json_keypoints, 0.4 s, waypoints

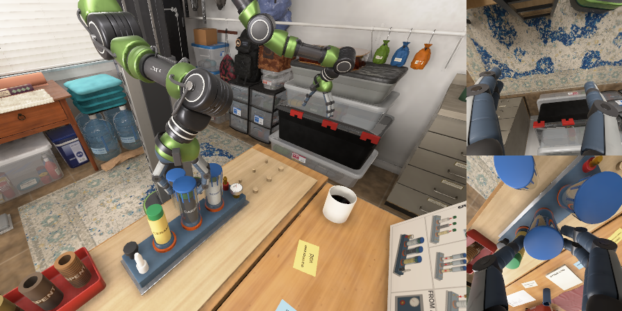R 639 -143 1020, 0 0 -100, 39 92 0, 52, tips 0 -36 145, 12 34 146, -12 32 146. L 442 593 970, 0 0 -100, -100 0 0, 126, tips 0 75 145, 12 -74 147, -12 -74 147. Base. Camera 1014 -248 1383, -68 44 -59, 55 84 -1
{"right": {"points": [639.0, -143.1, 1140.4, 625.5, -176.5, 1020.3, 653.5, -109.8, 1020.4], "thumb": [0.0, -36.4, 145.0], "index": [11.5, 33.6, 145.8], "middle": [-11.5, 32.5, 146.1]}, "left": {"points": [442.7, 593.5, 1089.8, 369.3, 593.2, 969.9, 515.4, 593.3, 969.6], "thumb": [0.0, 75.2, 145.4], "index": [11.5, -74.1, 146.5], "middle": [-11.5, -74.1, 146.5]}, "base": [0.0, 0.0, 0.000]}

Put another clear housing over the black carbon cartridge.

{"right": {"points": [638.0, -142.9, 1140.5, 622.6, -180.0, 1020.5, 653.4, -105.8, 1020.5], "thumb": [0.0, -40.4, 145.0], "index": [11.5, 38.5, 145.8], "middle": [-11.5, 38.4, 146.1]}, "left": {"points": [442.2, 593.4, 1090.0, 368.9, 593.1, 970.1, 515.0, 593.1, 969.9]}}
